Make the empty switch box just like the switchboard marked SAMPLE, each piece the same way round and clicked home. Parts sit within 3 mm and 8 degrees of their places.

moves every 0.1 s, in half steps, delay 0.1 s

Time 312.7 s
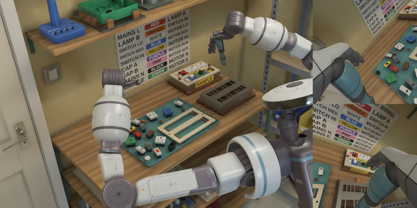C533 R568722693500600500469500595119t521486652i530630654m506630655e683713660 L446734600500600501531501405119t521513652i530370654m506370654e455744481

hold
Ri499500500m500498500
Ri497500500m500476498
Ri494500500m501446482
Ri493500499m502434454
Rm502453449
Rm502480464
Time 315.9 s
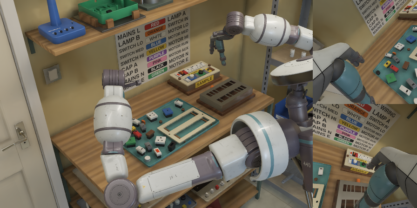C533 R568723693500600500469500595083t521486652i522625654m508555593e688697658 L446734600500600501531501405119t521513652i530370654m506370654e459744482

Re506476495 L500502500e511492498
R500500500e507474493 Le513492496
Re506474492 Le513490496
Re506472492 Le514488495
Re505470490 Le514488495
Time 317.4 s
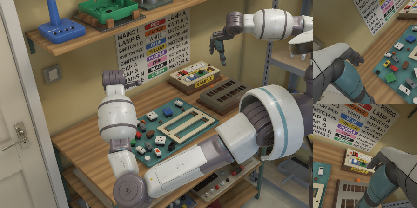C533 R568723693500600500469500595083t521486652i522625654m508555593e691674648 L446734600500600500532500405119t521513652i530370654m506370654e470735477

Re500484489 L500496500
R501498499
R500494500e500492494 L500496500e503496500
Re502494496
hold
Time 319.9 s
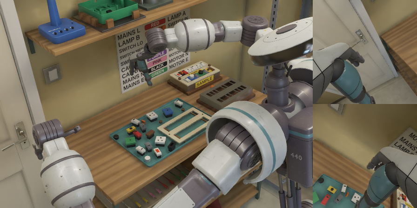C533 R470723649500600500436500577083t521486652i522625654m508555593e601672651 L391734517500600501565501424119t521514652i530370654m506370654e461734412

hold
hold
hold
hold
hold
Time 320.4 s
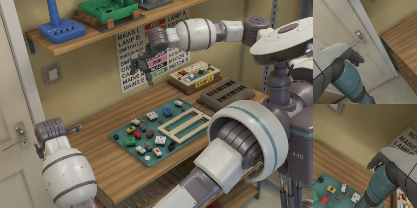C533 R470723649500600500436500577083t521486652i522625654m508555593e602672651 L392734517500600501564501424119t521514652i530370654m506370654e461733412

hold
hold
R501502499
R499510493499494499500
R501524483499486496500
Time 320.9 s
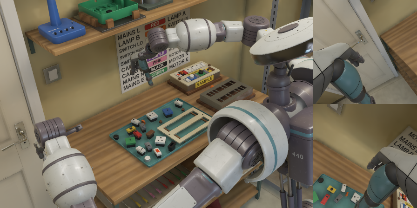C533 R471724648501600499434501575083t521486652i522625654m508555593e602672651 L392734517499600501564501424119t521514652i530370654m506370654e461733412

R505542473499476493500
R510558461497468491500
R513572449495458489500
R516582438493450490500
R519588430495444491500e517560503
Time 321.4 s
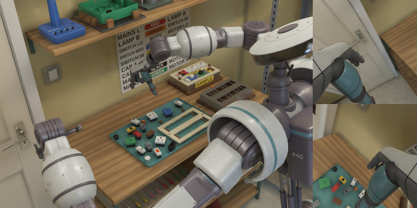C533 R473738638509600499415508552083t521486652i522625654m508555593e604680652 L392734518499600501564501424119t521514652i530370654m506370654e461733412

R522592421495440494500e518568502
R524590417494438497500e520568501 L500500500
R528586416493438501500e524564499
R530580417493442504500e526562498
R529572420494444508500e526560495
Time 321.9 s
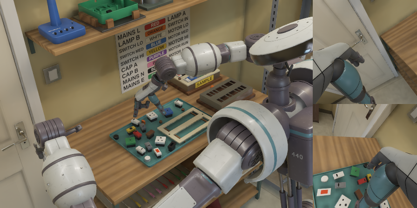C533 R480763615511599501401511497083t521486652i522625654m508555593e609696652 L392734517499600501564501424119t521514652i530370654m506370654e461733412

R526562426495450510500e523554495
R523552434495456510500e521548494
R520544443495464510500
R516532455495472510500
R512524466496480507500
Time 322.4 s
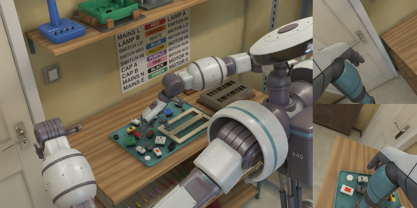C533 R485774601501600501407502464083t521486652i522625654m508555593e613707650 L392734517500600501564501424119t521514652i530370654m506370654e461733412

R506514480497488506500
R503504492
R500502497500498500500
hold
hold
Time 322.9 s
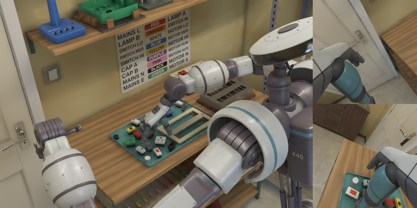C533 R486775599500600500408500460083t521486652i522625654m508555593e614709650 L392734517499600501564501424119t521514652i530370654m506370654e461733412

R501524501t500501500i499498500
R503548503t500504501i499495500
R506564503t500507501i500493500
R503556506500502500500t500510501i500494499
R503536503t500511500i500495498
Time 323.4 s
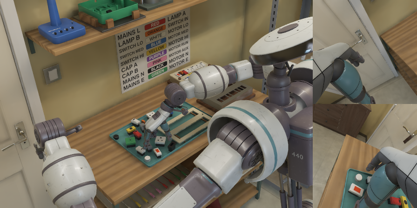C533 R486786600500600500408500460070t522494653i521615656m508555593e615715649 L392734518499600501564501424119t521514652i530370654m506370654e461733412

R500514500t500511500i500494499
Rt500510500i500492500
Rt500510500i500490500
Rt500511500i500489500
Rt500511500i500489500
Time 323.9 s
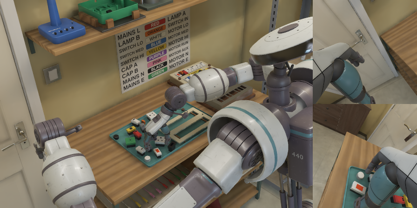C533 R486788599500600500408500461047t522511653i521602655m508555593e615716648 L392734517499600501564501424119t521514652i530370654m506370654e461733412

Rt500511500i501489500
Rt500510500i501489500
Rt500510500i500495500
R500504500t500509500i500495500
R501516501t500502499i500494499
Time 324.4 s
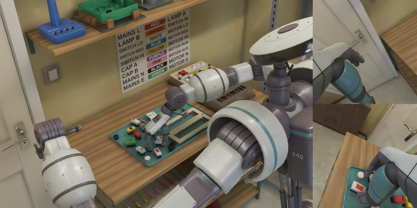C533 R486788600500600500408500461025t521526653i522589655m508555593e615716648 L392734517499600501564501424119t521514652i530370654m506370654e461733412

R501528501t500498500i500499500
R501536501t500500501i500499500
R500534500t500503501
R500526500t500503500i500498500e499508499
R500516500t501518496i502482496m500500498e500502500
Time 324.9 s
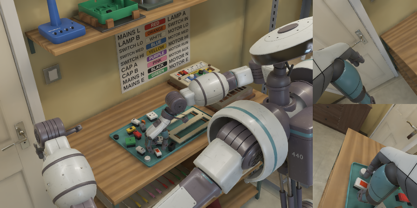C533 R486796600500600500408500461020t522529653i523585654m508555593e615720647 L392734517499600500564501424119t521514652i530370654m506370654e461733412

Rt500502499i500499500m500500501
Ri499504501m500500501
Rt499493502i498509502
Rt500497501i500504501
Rt500501500i500497500
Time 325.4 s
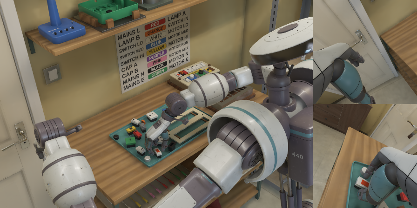C533 R487796600500600500408500461020t521530653i522586655m508555593e615720647 L392734517499600501564501424119t521514652i530370654m506370654e461733412

Rt500506500i501494500
Rt500506500i501494500
Rt500505500i501494500
Rt500504500i500495500
Rt500504500
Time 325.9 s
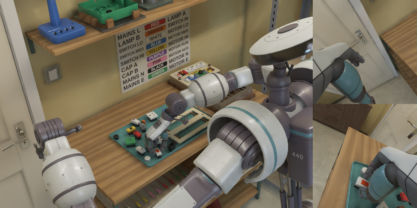C533 R486796600500600500408500461010t521536653i524578655m508555593e615720647 L392734517499600501564501424119t521514652i530370654m506370654e461733412

Rt500503499i500495499m500500499
Rt501509498i502490497m500500496
Rt502515495i503484494
Rt502516495i503484494m500500496
Rt501517495i502484495m500500496
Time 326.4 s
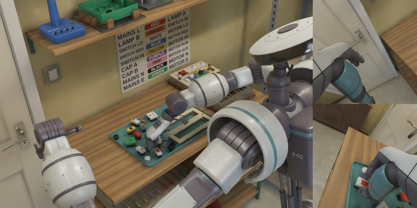C533 R486796600500600500408500461008t522537653i524576654m509555589e615720647 L392734517499600501564501424119t521514652i530370654m506370654e461733412

Rm500500496
Rm500500496
Rm500500496
hold
R500494500t503517496m500500496
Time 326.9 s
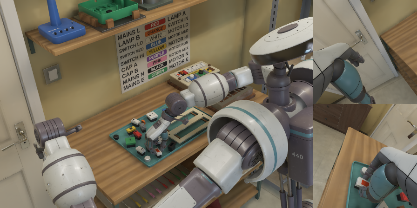C533 R486796600500600500408500461008t520537653i524576655m509555583e615720647 L392734517499600501564501424119t521514652i530370654m506370654e461733412

R500472500
R503444506
R514422520501498501500m500501498
R528416542500496500500e539448521
R549428569499494499500e562448522
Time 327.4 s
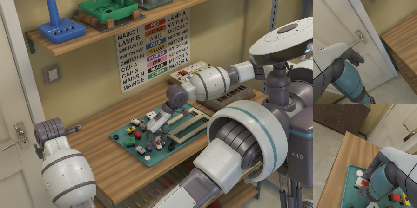C533 R489783604500600501409500460008t521538653i524576655m509556579e619712650 L391734517500600501564501424119t521514652i530370654m506370654e461733412

R565444595499494499500e580456518
R574466608499494499500e589470513
R577476614499494499500e589478507
R577486614499494499500e582484503
R576488616499492499500e576486500
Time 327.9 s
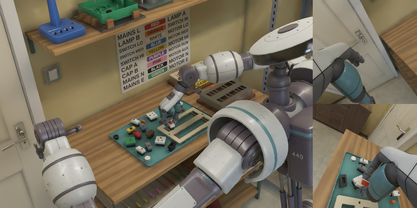C533 R509773632500600500411500454008t521538653i524576655m509556579e641705653 L392734518499600501564501424119t521514652i530370654m506370654e461733412

R577494614499492499500e568490497
R577494614500492500500e562492494
R578498616500494500500e554492493
R578498616500494497500e546492493
R577500614500494497500e536496494
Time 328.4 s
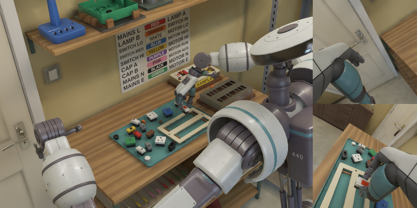C533 R528771659499600500414499449008t521538653i524576655m509556579e656703651 L392734517499600501564501424119t521514652i530370654m506370654e461733412

R574500614500492500500e527496494
R577504614500492500500e520496495
R576502613500494497500e511496498
R576506613500494497500e503498500
R574508611500494497500e494500503
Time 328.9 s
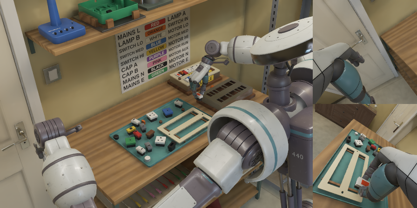C533 R547772687499600499417499444008t521538653i524576655m509556579e661702650 L392734517500600501564501424119t521514652i530370654m506370654e461733412

R568508601501494499500e487500504
R557512587501494499500
R543520566
R530526546
R515528525503498497500
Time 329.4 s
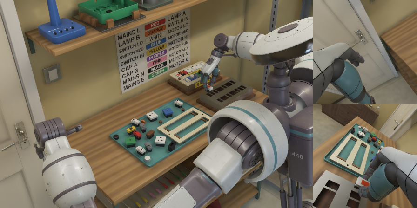C533 R561776707499600499420498440008t521538653i524576655m509556579e657704651 L392734518499600500564501424119t521514652i530370654m506370654e461733412

R507524510
R500514500
hold
hold
R500500500
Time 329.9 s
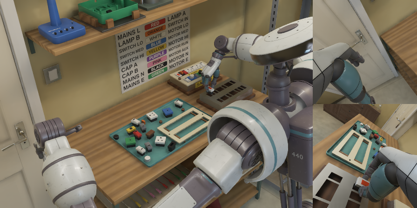C533 R562779708500600500420500440008t521538653i524576655m509556579e656705651 L392733517499600501564501424119t521514652i530370654m506370654e461733412

R499502501
R499506501
R499508501500500497500
R499510501
R497508500
R500510500
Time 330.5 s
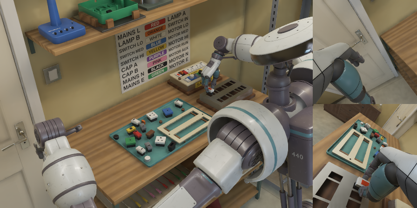C533 R562781709501600500420501440008t521538653i524576655m509556579e655706651 L392734517499600501564501424119t521514652i530370654m506370654e461733412

R500510500
R500512500
R500512500
R500512500
R500510500
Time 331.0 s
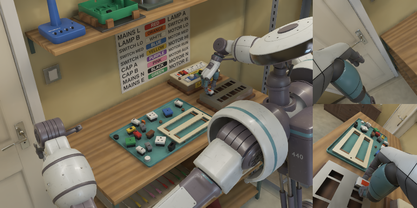C533 R561784709501600500420501440008t521538653i524576655m509556579e654707650 L392734517499600501564501424119t521514652i530370654m506370654e461733412

R500510500
R500512500
R500516500e499500501
R500518500t504516495e499500501
R500516500
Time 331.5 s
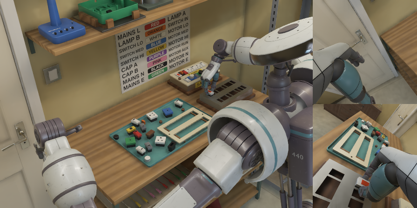C533 R562786709501600500420501440008t521538653i524576655m509556579e654707651 L392734517500600500564501424119t521514652i530370654m506370654e461733412

R500512500
hold
R500500500
hold
hold
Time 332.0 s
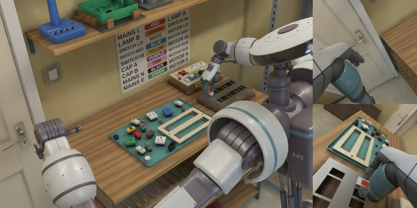C533 R561786709501600500420501440008t522538653i524576655m509556579e654708651 L392734517500600500564501424119t521514652i530370654m506370654e461734412

hold
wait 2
Rt502511497i502489497
R500500500t500503499i500497499
R501498499t500499500i500501500
R500496500
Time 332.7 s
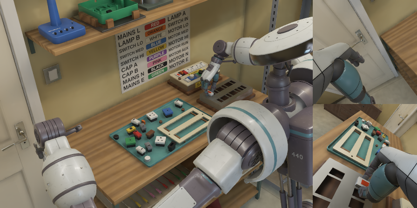C533 R562786708501600500420501440011t521536653i523578655m509556579e654708651 L392734517499600501564501424119t521514652i530370654m506370654e461733412

R500494500t501500500i500501500
R500492500t501499500
R500488500t500497500i499503500
R500482500t500493500i499508499m500498504
R500476500t500494500i499507500m500499504
